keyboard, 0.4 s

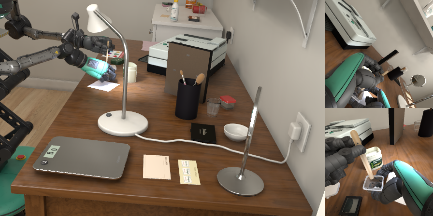R -189 510 1434, 23 70 67, 95 -2 -30, 32, tips 15 21 124, 24 67 125, 6 68 125, -10 43 56, -22 42 51. L -193 391 1451, 46 4 -89, -89 -1 -46, 0, tips 15 -42 124, 23 -54 125, 6 -53 125, -11 -43 56, -22 -42 51. Base. Camera 529, 4 41 91, 100 -9 0

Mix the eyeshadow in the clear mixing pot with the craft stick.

R> x15
